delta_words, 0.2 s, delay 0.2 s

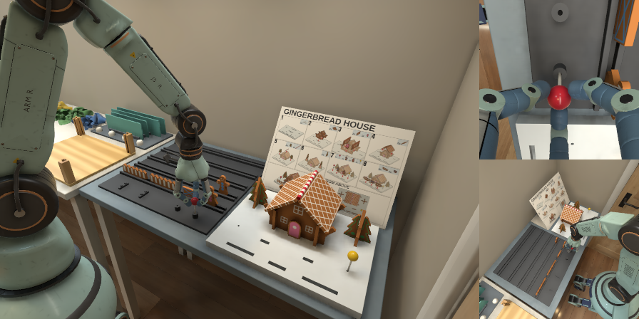R -127 496 643, 0 100 -1, 86 1 51, 19, tips 0 -18 146, 16 9 146, -14 8 146. Base. Camera 573, 0 49 87, 100 -1 0

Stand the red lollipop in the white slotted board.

R right 1 up 20 tipright 1 close 15t500505498i493496497m507496497 B500500500
